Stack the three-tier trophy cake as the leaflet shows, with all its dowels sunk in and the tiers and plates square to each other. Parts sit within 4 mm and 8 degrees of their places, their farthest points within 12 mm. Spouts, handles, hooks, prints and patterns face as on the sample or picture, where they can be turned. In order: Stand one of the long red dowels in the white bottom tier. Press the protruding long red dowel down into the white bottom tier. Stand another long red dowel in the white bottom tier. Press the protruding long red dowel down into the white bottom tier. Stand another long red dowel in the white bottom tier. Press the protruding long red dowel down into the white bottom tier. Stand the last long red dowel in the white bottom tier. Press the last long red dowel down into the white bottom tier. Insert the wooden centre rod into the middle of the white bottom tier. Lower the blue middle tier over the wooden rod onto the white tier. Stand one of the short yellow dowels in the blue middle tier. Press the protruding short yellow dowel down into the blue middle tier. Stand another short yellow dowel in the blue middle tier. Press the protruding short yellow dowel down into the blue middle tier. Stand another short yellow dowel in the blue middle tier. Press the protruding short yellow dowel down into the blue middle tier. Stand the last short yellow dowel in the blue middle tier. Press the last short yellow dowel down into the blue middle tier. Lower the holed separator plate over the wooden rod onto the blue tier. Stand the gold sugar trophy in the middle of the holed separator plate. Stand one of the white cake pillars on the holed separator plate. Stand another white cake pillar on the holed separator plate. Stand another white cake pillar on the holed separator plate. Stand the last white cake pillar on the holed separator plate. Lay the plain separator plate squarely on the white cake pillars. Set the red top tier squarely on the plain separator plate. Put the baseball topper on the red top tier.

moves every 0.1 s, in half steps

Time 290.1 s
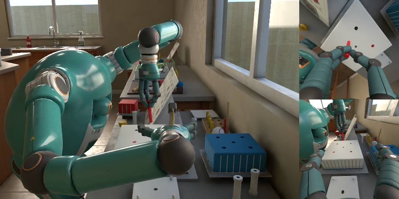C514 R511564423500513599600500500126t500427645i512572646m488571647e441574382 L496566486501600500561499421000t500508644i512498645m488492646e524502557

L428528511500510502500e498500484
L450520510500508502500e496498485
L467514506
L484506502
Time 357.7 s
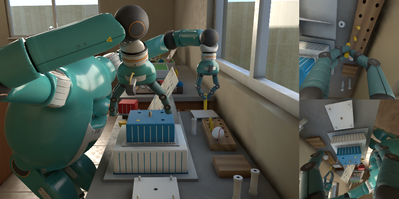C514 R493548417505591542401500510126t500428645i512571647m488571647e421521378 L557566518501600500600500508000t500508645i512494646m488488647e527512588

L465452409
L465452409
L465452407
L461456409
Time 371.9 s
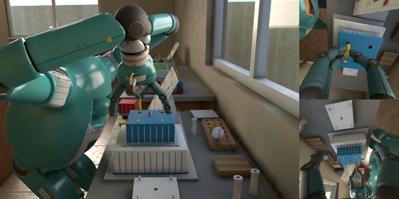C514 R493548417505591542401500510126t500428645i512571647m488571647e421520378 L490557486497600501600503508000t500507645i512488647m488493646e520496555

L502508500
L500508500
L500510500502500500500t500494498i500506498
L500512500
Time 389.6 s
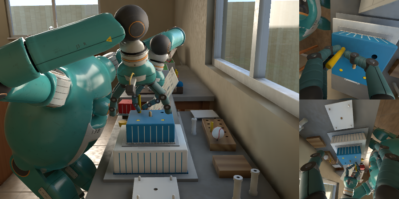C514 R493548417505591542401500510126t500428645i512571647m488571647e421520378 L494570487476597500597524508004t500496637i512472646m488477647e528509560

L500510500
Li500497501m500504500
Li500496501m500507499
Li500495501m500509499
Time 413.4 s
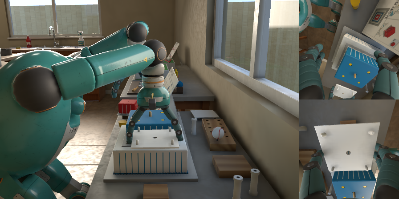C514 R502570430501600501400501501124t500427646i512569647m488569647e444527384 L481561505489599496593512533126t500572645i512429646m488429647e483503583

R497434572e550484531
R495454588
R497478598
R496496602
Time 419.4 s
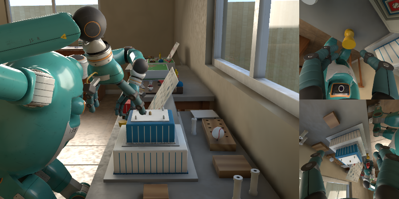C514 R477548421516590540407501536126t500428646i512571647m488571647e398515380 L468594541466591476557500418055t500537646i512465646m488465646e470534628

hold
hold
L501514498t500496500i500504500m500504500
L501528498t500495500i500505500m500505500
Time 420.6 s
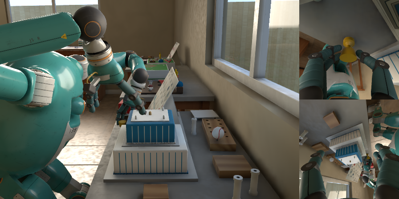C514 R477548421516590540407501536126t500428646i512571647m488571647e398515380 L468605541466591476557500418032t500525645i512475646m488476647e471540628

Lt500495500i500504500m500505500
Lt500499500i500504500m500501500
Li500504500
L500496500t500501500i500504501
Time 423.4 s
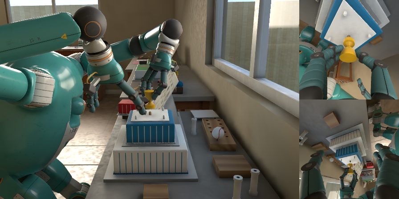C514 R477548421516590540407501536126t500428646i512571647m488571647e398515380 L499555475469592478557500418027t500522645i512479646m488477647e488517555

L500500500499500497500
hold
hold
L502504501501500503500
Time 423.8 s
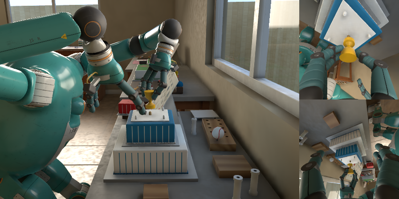C514 R477548421516590540407501536126t500428646i512571647m488571647e398515380 L499555475469593478557499418027t500522645i512479646m488477647e488517556

L501510503
L499512502501500503500
L499510502501500503500
L499508502501500503500
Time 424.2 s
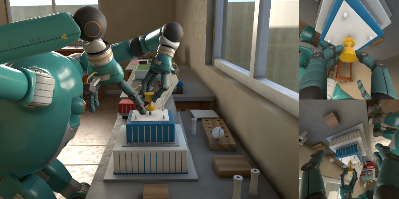C514 R477548421516590540407501536126t500428646i512571647m488571647e398515380 L499557476467592479557501418027t500522645i512479646m488477647e488519556

L500508500
L500510500
L500512500
L502512501
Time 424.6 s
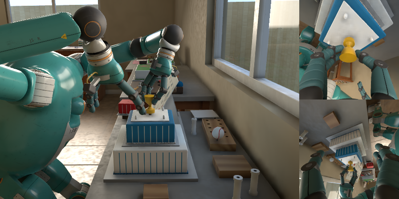C514 R477548421516590540407501536126t500428646i512571647m488571647e398515380 L499559476467592479557502418027t500522645i512479646m488477647e488520556

L502512501
L500512500
L500510500
L500506500
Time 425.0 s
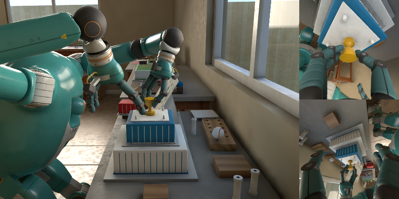C514 R477548421516590540407501536126t500428646i512571647m488571647e398515380 L499561476467592479557501418027t500522645i512479646m488477647e489521556

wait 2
L500502500t500497499i500502499m500503499
L500500500t500501500i500500501m500500501
Lt500502500i500498500m500498500
L500496500t500503500i500497500m500497500
L500486500t500504500i500496500m500496500
L500474500t500508500i500492500m500493500
L500462500t500511500i500488500m500490500
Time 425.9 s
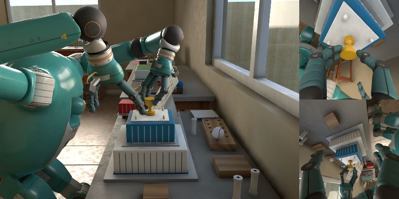C514 R477548421516590540407501536126t500428646i512571647m488571647e398515380 L499559476467592479557501418037t500528645i512474647m488473647e488520556

L498456499
L498464499t500506500
L500474500
L500488500
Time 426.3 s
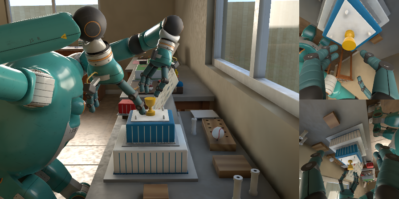C514 R477548421516590540407501536126t500428646i512571647m488571647e398515380 L499551476467592479557501418055t500536645i512465647m488465647e487516554

hold
hold
L497500514t500496500i500504500m500505499
L494500532t500495500i500505500e506492539
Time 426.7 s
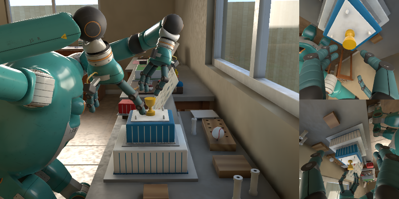C514 R477548421516590540407501536126t500428646i512571647m488571647e398515380 L499550477467592479557502418054t500536646i512465647m488465647e487515555

L490500558t500495500i500505500m500505500
L483500579t500495500i500505500m500504500
L480500593t500492498i500506499m500506499
L478500599499500502500t500498500i500503500m500502500
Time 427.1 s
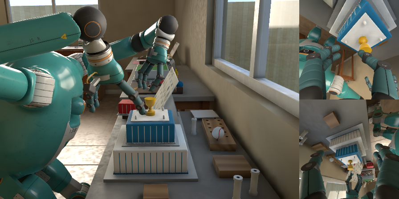C514 R477548421516590540407501536126t500428646i512571647m488571647e398515380 L496550493468592479557501418041t500530645i512471646m488471646e489515574

L476506603t500492498i500506499m500506499
L477514601t500502501i500499501m500499501
L479528595
L481544590499500502500
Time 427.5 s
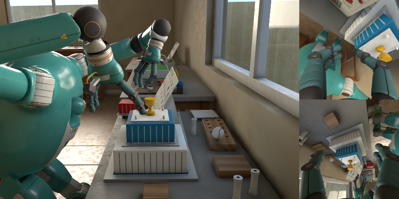C514 R477548421516590540407501536126t500428646i512571647m488571647e398515380 L491554515467592478557501418037t500527645i512473647m488473647e486518597

L480556587i500499500e471528590
L481560585e465522583
L482562583
L483562581500500500500
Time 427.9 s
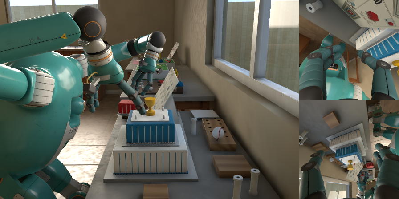C514 R477548421516590540407501536126t500428646i512571647m488571647e398515380 L487566534467591477557500418040t500529646i512472647m488472647e478524616

L483562581
L483560581
L482560583
L483560581500500500500
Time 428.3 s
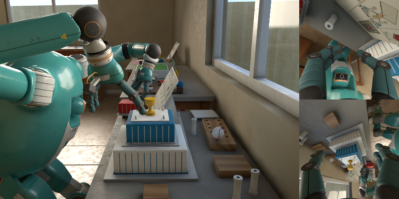C514 R477548421516590540407501536126t500428646i512571647m488571647e398515380 L483580552467591477557500418040t500529646i512472647m488472647e466529631

L485552569
L488542558
L490530541
L494520526
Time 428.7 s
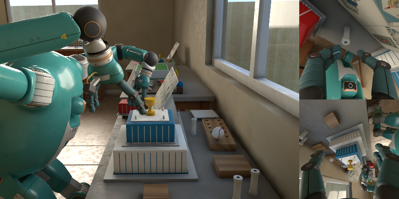C514 R477548421516590540407501536126t500428646i512571647m488571647e398515380 L480589565467591476557500418040t500529646i512472647m488472647e456531640

L497510512
hold
hold
hold
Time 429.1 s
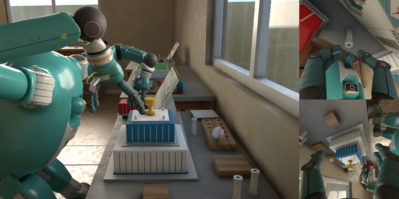C514 R477548421516590540407501536126t500428646i512571647m488571647e398515380 L480591566467591477557500418040t500529646i512472647m488472647e455531640

L503514499499500502500t500495500i500505500m500506500
L503528499
L503538499497498501500t500495500i500505500
L503538499t500495500i500505500m500506500e503508499
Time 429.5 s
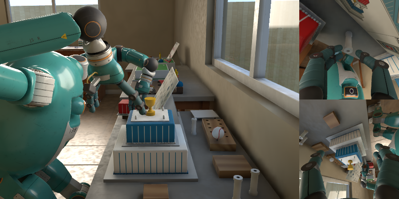C514 R477548421516590540407501536126t500428646i512571647m488571647e398515380 L480597566466591475558499418030t500524646i512477647m488478647e455533640

L500534500500500500500t500495500i500505500m500506500
L500526500t500495500i500505500m500506500
L500516500t500495500i500505500m500506500
Lt500495500i500505500m500506500
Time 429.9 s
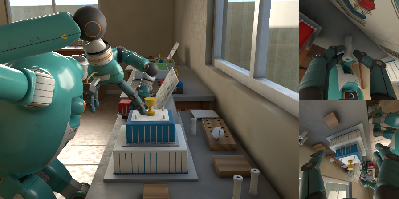C514 R477548421516590540407501536126t500428646i512571647m488571647e398515380 L480602566466591475557500418018t500518646i512482647m488484647e456535640

Lt500495500i500506500m500506500
Lt500495500i500506500m500506500
Lt500497500i500506500m500506500
Lt500498499i500502499m500503499
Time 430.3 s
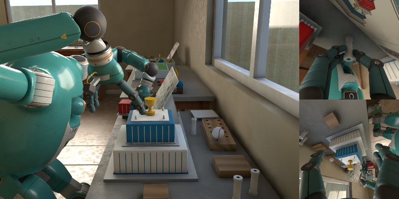C514 R477548421516590540407501536126t500428646i512571647m488571647e398515380 L480602566466591475557500418011t500516646i512487648m488489648e456535640

Lt500494497i500503498m500505497
L500498500t500491496i500505497m500506496
L500484500m500506497
L501466496
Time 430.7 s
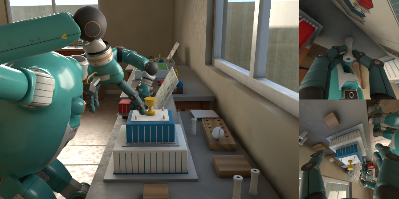C514 R477548421516590540407501536126t500428646i512571647m488571647e398515380 L481599566466591475558499418009t500514645i512487646m488489647e456534640

L507440488500496500500
L515422474500492500500
L527422453502482501500
L537430433503470499500e542480465
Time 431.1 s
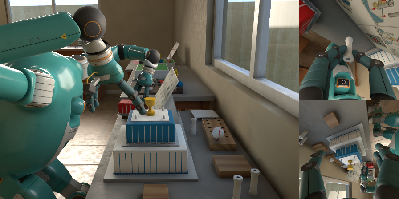C514 R477548421516590540407501536126t500428646i512571647m488571647e398515380 L485584558469591473566500425009t500514645i512487646m488489647e459531637

L543436425503466499500e548476457
L545438421503468499500
L545440421501468498500
L546440422501466498500
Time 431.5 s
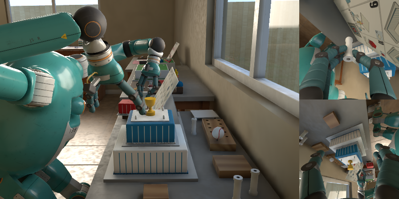C514 R477548421516590540407500536126t500428646i512571647m488571647e398515380 L495570541477592468582500443009t500514645i512487646m488489647e470526627

L546440422501466498500
L545440421503466499500
L545440421503466499500
L545440421501468498500
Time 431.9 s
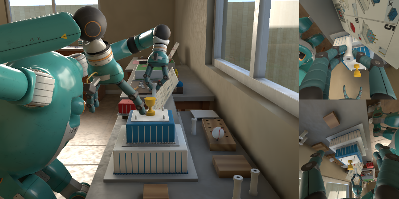C514 R477548421516590540407501536126t500428646i512571647m488571647e398515380 L505557523487593465594501466009t500514645i512487646m488489647e479520612

L545444419501468498500e524458423
L545450415503466497500
L541462409503466497500
R501500498 L536478400503466499500
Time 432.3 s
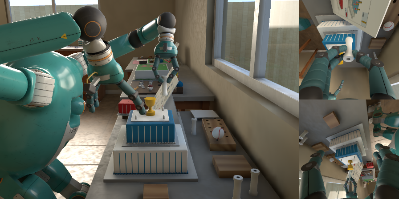C514 R477548421516590540407501536126t500428646i512571647m488571647e398515380 L514547503497594465600500491009t500514645i512487646m488489647e484511593

L526492396503464499500
L513504393503464499500
L495510393501466498500
L480516395500468500500
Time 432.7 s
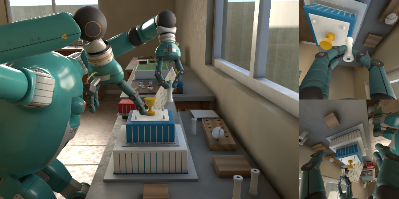C514 R478548420516590540407501536126t500428646i512571647m488571647e398515380 L516548480506594467599500517009t500514645i512487646m488489647e486507571

L474516410502470501500
L476514426503474499500
L483510446500482500500
L488508465500490500500
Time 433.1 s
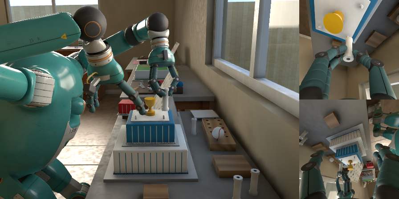C514 R478548420516590540407501536126t500428646i512571647m488571647e398515380 L511551465511595469594500533009t500514645i512487646m488489647e483506556

L495502485
hold
hold
hold
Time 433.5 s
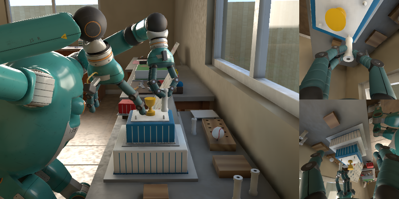C514 R478548421516590540407501536126t500428646i512571647m488571647e398515380 L511551464511595470594500534009t500514645i512487646m488489647e483506554

L499506502
L497510501497500501500
L499510504
L499508504
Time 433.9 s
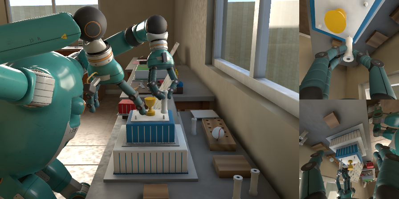C514 R478548421516590540407501536126t500428646i512571647m488571647e398515380 L510553465511594468594500534009t500514645i512487646m488489647e483507555

L497508501
L500508500
L500510500
L500514500
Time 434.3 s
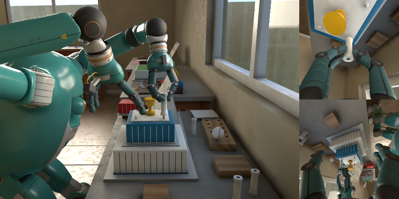C514 R478548420516590540407501536126t500428646i512571647m488571647e398515380 L510555465511594469594500534009t500514645i512487646m488489647e484507556

L500514500
L500514500
L500512500
L500512500
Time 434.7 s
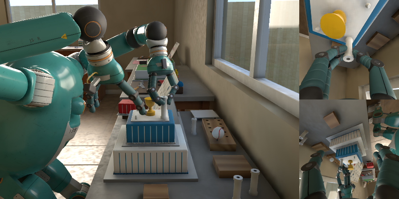C514 R478548420516590540407501536126t500428646i512571647m488571647e398515380 L510558465511594468594501534009t500514645i512487646m488489647e485509556

hold
hold
L502504501t500494498i500503499m500505498
L502506501t500498500i500501500m500502500
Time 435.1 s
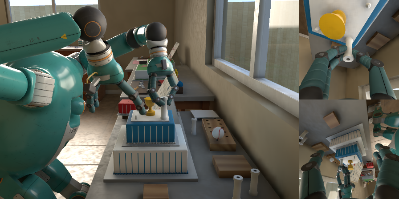C514 R478548420516590540407501536126t500428646i512571647m488571647e398515380 L510558465511594468594500534009t500514645i512487646m488489647e485509556

L500508500t500501500i500499500m500499500
Lt500502500i500498500m500498500
L500494500t500504500i500496500m500497500
L500474500t500504500i500495500m500496500
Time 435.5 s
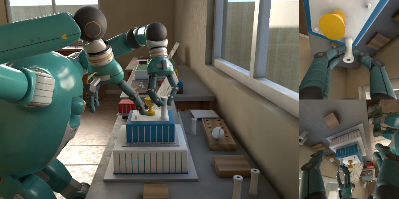C514 R478548421516590540407501536126t500428646i512571647m488571647e398515380 L510558465511594469594501534014t500517645i512485646m488486647e485509556

L500454500t500512500i500488500m500486500
L500448500t500511500i500488500m500486500
L498456499t500509500
L498470499
